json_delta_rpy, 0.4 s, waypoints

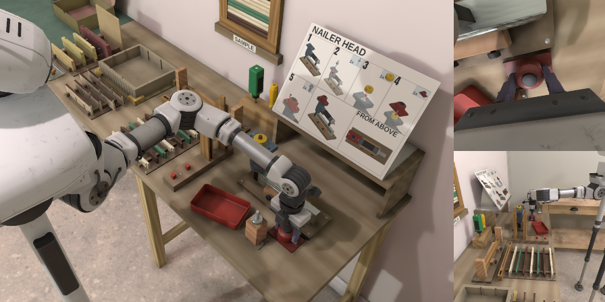R 699 -242 31, 0 -1 -100, 8 -100 1, 53. Base. Camera 92 -714 1110, 44 55 -70, 78 -62 0

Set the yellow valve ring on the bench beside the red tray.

{"arm": {"grip": 0.62}}
